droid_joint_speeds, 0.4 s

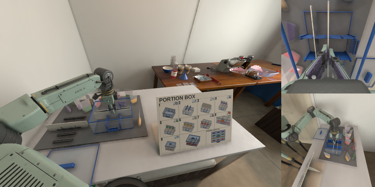R joints -57 108 84 109 -109 -90 47, 685 -3 96, -1 0 -100, -99 17 1, 2. Torso joints 618. Base. Camera 238 -29 542, 75 -27 -60, -34 -94 0

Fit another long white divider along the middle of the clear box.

[0.01, -0.07, 0.10, 0.05, 0.09, 0.08, -0.03, 1.00, 0.001, 0.000, 0.000, 0.000]
